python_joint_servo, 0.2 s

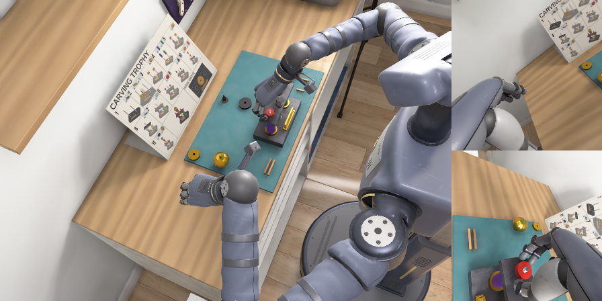R joints 41 54 -52 121 62 -61 5, 462 -148 963, 1 2 -100, 64 77 2, 31, tips 15 24 125, 24 69 126, 6 70 126, -10 42 59, -21 39 53. L joints 80 66 -57 133 70 -94 61, 450 241 1162, 0 0 -100, -100 0 0, 96, tips 15 12 123, 21 -106 124, 4 -106 125, -13 -107 122, -28 -104 102. Torso joints 761. Base. Camera 152 502 2114, 30 -36 -88, -90 -41 -13
right.servo_j([0.721, 0.947, -0.910, 2.103, 1.089, -1.064, 0.090])
right.gripper.move(0.031)
right.move_thumb(0.015, 0.024, 0.125)
right.move_index(0.024, 0.069, 0.126)
right.move_middle(0.006, 0.070, 0.126)
right.move_ring(-0.010, 0.042, 0.059)
right.move_little(-0.021, 0.039, 0.053)
left.servo_j([1.394, 1.147, -0.992, 2.319, 1.218, -1.636, 1.064])
left.gripper.move(0.096)
left.move_thumb(0.015, 0.012, 0.123)
left.move_index(0.021, -0.106, 0.124)
left.move_middle(0.004, -0.106, 0.125)
left.move_ring(-0.013, -0.107, 0.122)
left.move_little(-0.028, -0.104, 0.102)
torso.move(0.761)
base.move(0.000, 0.000, 0.000)

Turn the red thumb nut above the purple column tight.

right.move_index(0.024, 0.070, 0.126)
right.move_middle(0.007, 0.070, 0.125)
right.move_ring(-0.010, 0.040, 0.064)
right.move_little(-0.022, 0.039, 0.056)
